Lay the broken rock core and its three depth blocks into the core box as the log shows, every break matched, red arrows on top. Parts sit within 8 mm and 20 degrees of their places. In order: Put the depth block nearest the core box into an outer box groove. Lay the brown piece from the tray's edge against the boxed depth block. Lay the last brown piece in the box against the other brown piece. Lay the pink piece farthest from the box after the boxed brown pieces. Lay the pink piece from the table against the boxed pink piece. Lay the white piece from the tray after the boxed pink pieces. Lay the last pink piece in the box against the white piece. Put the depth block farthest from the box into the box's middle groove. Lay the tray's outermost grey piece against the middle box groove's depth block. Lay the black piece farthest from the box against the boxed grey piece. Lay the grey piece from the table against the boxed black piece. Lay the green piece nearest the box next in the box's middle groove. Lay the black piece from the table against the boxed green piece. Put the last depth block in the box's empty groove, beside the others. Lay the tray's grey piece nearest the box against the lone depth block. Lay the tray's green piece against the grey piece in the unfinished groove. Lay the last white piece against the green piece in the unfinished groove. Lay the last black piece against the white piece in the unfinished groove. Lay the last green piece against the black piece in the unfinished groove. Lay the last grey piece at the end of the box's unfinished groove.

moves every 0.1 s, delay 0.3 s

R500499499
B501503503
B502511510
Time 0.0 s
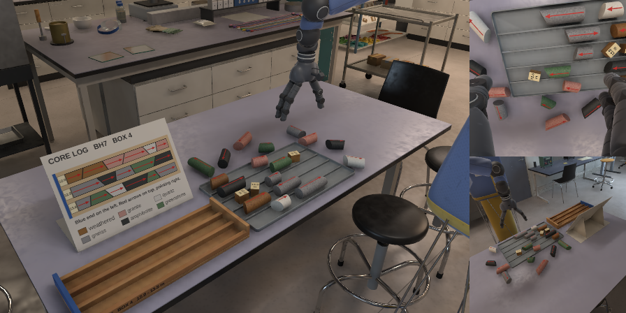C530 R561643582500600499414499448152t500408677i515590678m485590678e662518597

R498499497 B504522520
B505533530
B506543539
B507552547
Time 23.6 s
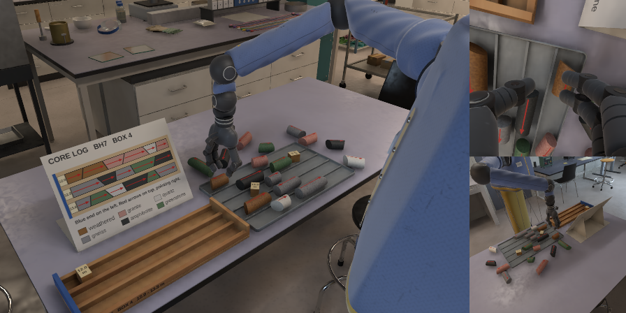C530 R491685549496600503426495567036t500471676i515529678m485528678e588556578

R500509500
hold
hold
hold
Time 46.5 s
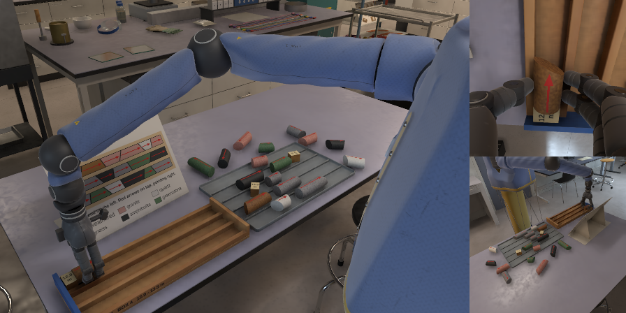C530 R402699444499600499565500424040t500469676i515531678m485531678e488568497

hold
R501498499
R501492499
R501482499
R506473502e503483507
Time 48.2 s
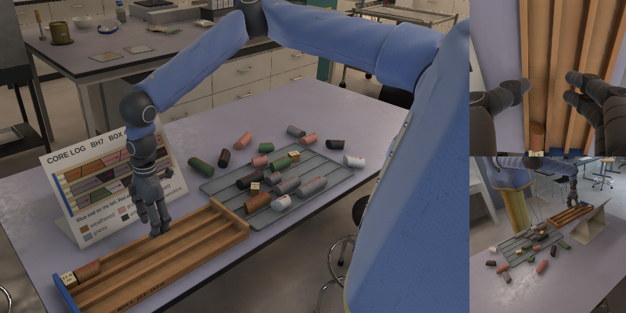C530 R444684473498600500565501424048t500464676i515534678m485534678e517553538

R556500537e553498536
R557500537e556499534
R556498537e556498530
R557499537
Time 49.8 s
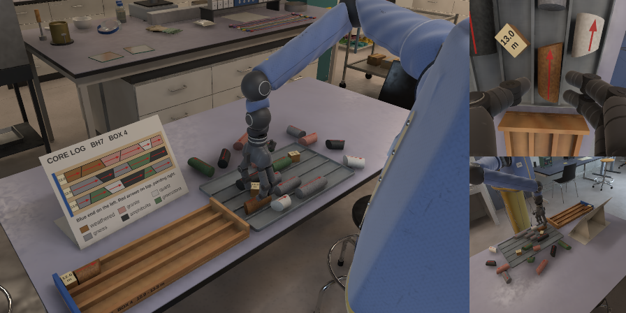C530 R519691525499600500564500424048t500464676i515534678m485534678e598555579

R502507500500499500500t500499500i500501500m500501500
R504516500e499508500
R504522500500498500500e498513500
R501521499e501519501
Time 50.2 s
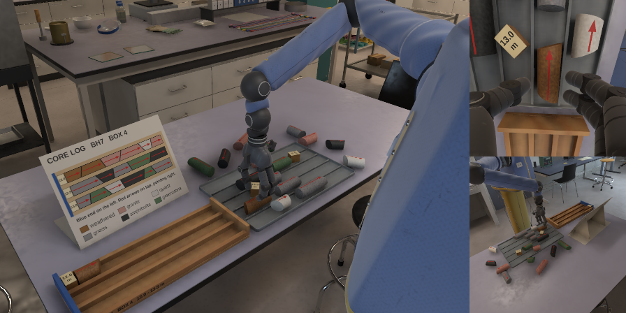C530 R519691525500600500565500424048t500464676i515534678m485534678e597555579

R500518498e503522502
R501513499e504517502
R501506499e505510501
Re504505502
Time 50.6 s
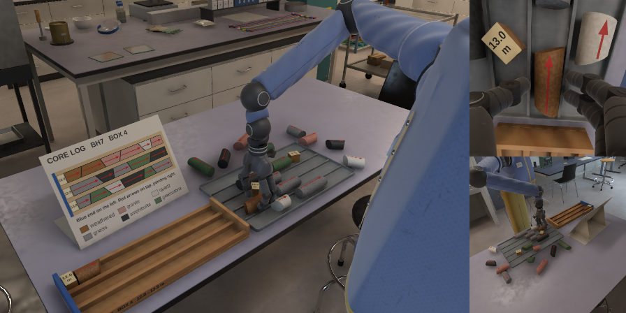C530 R519700525500600500566500425049t500463676i515535678m485535678e596560579

hold
hold
hold
hold
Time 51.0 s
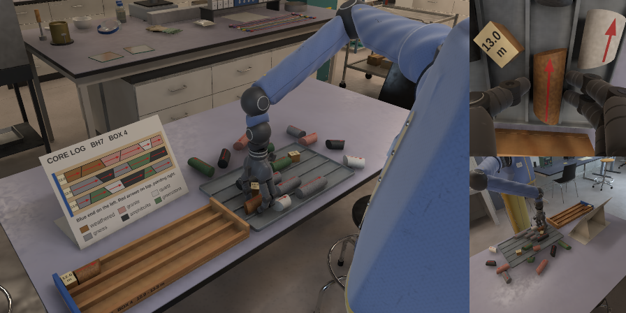C530 R520703525500600500566500425049t500463676i515535678m485535678e597564579

Rt500505500i500495500m500495500
R500497498
Ri500495500m500495500
Rt500504500i500495500m500495500
Rt500500501i500495500m500495500
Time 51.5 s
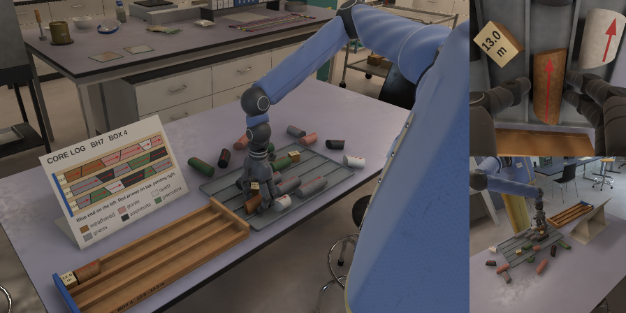C530 R520703525500600500566500425045t500466676i515533678m485533678e597564579

Rt500505499i500496499m500496499
Rt500517494i500488496m500488496
Rt500528489i500480493m500480493
Rt500530488i500478492m500478492
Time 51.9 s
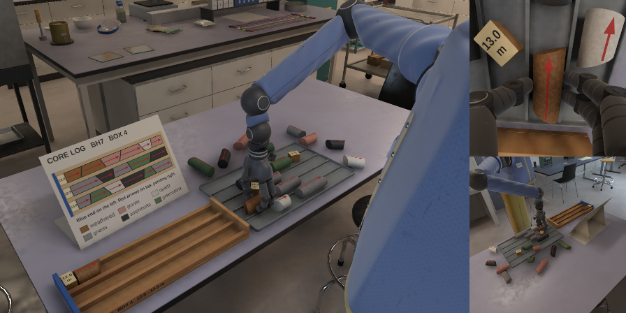C530 R520703525500600500566500425040t500467677i515529679m485530678e597564579

Ri500477492m500477492
R501498499
R501497499
R501490499
R500480499
R499469498
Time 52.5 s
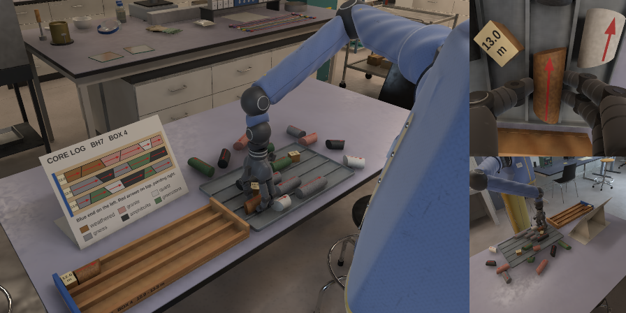C530 R520703525500600500566500425036t500470676i515528678m485529678e597564579

R495460496
R485461489
R473469481e469484494
R462481474e452488490
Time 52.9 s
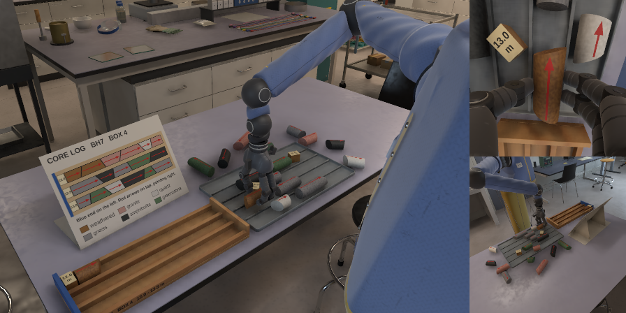C530 R519694525499600500566500425036t500470676i515528678m485529678e599561580

R456488470e447494488
R455494469e447500486
R456496469e447499483
R456498469e448500481
